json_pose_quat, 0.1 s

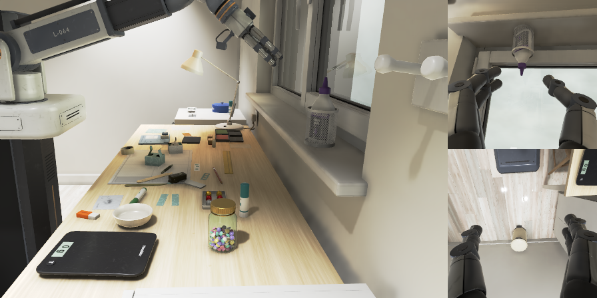R 483 37 1157, 0 0 -100, 0 100 0, 126, tips 0 -75 146, 12 74 147, -12 74 147. L 138 862 1176, 10 74 -67, -99 13 0, 66, tips 0 42 145, 12 -41 147, -12 -41 146. Camera 1076 679 1191, -96 6 -27, 6 100 2
{"right": {"position": [0.483, 0.037, 1.157], "rotation": [0.002, 0.000, 1.000, 0.000], "gripper": 0.126, "thumb": [0.000, -0.075, 0.146], "index": [0.012, 0.074, 0.147], "middle": [-0.012, 0.074, 0.147]}, "left": {"position": [0.138, 0.862, 1.176], "rotation": [0.307, -0.604, 0.686, 0.267], "gripper": 0.066, "thumb": [0.000, 0.042, 0.145], "index": [0.012, -0.041, 0.147], "middle": [-0.012, -0.041, 0.146]}}

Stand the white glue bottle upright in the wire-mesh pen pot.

{"done": true}
